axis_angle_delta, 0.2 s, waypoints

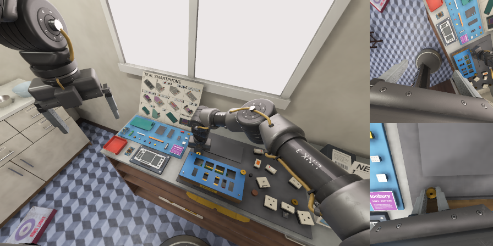R 577 -45 827, 0 0 -100, -15 -99 0, 22. L 380 259 1266, 0 0 -100, 48 -88 0, 110. Base. Camera 130 5 1535, 69 4 -72, 6 -100 0

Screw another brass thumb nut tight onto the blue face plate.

right position: -0.1 0.1 3.4; rotation: -0.01 0.01 1.00 1.5; gripper: 1.3
left position: 0.0 0.0 0.0
base: 0.0 0.0 0.0
